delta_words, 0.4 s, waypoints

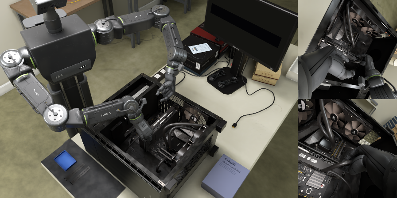R -32 999 700, -1 98 20, 66 16 -74, 4, tips 9 29 105, 21 44 105, 4 48 105, -9 36 47, -18 36 43. L 32 854 812, -73 31 -61, -44 -90 6, 18, tips 13 -18 104, 13 -61 105, 6 -37 62, -9 -34 55, -18 -33 50. Base. Camera 1169, -2 73 68, 100 2 0

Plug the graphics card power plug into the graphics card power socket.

R down 1 near 2 tipaway 0 close 4t505523491i497491496m501490495r500499500l500500500 L right 0t500500500i500500500m500500500r500500499l501500499 B500500500
